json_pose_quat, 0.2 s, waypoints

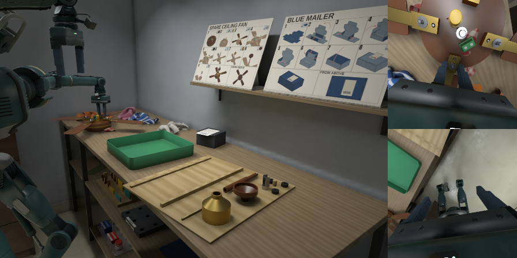R 405 -99 423, 0 0 -100, 0 -100 0, 110. L 113 788 89, 1 0 -100, -100 7 -1, 26. Base. Camera 843 -932 477, -7 96 -26, 100 8 1
{"right": {"position": [0.405, -0.099, 0.423], "rotation": [0.000, -1.000, 0.001, 0.000], "gripper": 0.110}, "left": {"position": [0.113, 0.788, 0.089], "rotation": [0.003, -0.680, 0.733, -0.004], "gripper": 0.026}, "base": [0.000, 0.000, 0.000]}

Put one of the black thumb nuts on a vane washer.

{"right": {"position": [0.405, -0.100, 0.423]}, "left": {"position": [0.113, 0.788, 0.096]}}
